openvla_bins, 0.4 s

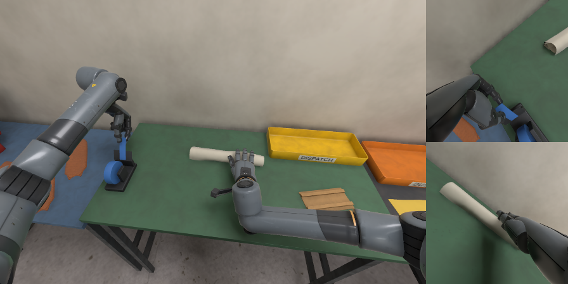R 99 132 718, 6 44 90, 15 -89 42, 28, tips 58 103 74, 33 143 96, 6 153 102, -22 144 97. L -338 -16 706, -6 98 21, -10 20 -97, 6, tips 17 -30 124, 25 -60 125, 6 -44 75, -13 -40 67. Base. Camera 607, 0 -71 -70

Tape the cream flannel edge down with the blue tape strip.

129 136 133 128 128 128 74 128 128 128 128 128 128 128 128 128 128 128 128 128 128 128 128 128 128 0 128 123 128 128 133 128 128 128 128 128 128 128 128 128 128
